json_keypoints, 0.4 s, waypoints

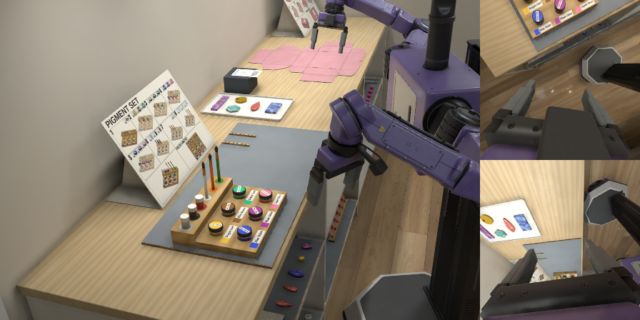R 250 -541 240, 24 33 -91, -91 39 -9, 94. L 403 395 232, 13 -22 -97, -86 -51 0, 94. Base. Camera 598 1388 885, 0 -87 -49, -100 4 -6
{"right": {"points": [221.8, -581.2, 348.9, 302.5, -563.5, 244.9, 198.3, -518.5, 234.1]}, "left": {"points": [387.8, 422.2, 348.3, 354.3, 366.4, 232.6, 452.1, 424.1, 232.2]}, "base": [0.0, 0.0, 0.000]}

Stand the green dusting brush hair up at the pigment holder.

{"right": {"points": [219.0, -593.9, 346.6, 291.4, -582.0, 235.8, 192.5, -525.4, 235.8]}, "left": {"points": [388.3, 422.3, 348.1, 354.6, 366.5, 232.4, 452.8, 424.4, 232.0]}, "base": [0.0, 0.0, 0.001]}
